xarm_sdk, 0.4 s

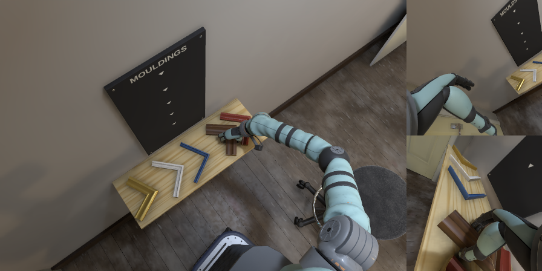R 451 -399 12, 0 0 -100, 78 62 0, 50, tips 13 8 105, 18 70 105, 3 70 105. L 283 193 638, 0 0 -100, -100 0 0, 81, tips 13 10 103, 18 -89 104, 3 -89 105. Base. Camera 267 -30 1235, 22 -24 -95, -75 -66 0
right.set_servo_cartesian([450.8, -399.3, 12.0, -180.0, 0.1, 128.4])
right.set_gripper_position(522)
right.move_thumb(12.7, 7.9, 104.6)
right.move_index(17.6, 69.9, 105.3)
right.move_middle(3.5, 70.1, 105.1)
left.set_servo_cartesian([283.0, 193.3, 638.0, 179.9, -0.1, -90.0])
left.set_gripper_position(850)
left.move_thumb(12.7, 10.3, 103.3)
left.move_index(17.8, -89.0, 104.3)
left.move_middle(3.4, -89.5, 105.3)
base.move(0.0, 0.0, 0.0)

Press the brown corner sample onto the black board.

right.set_servo_cartesian([450.3, -399.5, 14.1, -179.8, 0.0, 128.4])
right.set_gripper_position(435)
right.move_thumb(12.7, 8.9, 104.6)
right.move_index(17.6, 61.2, 105.3)
right.move_middle(3.5, 61.6, 105.1)
left.set_servo_cartesian([283.2, 192.9, 638.2, 179.9, -0.2, -90.0])
base.move(0.0, 0.1, 0.0)
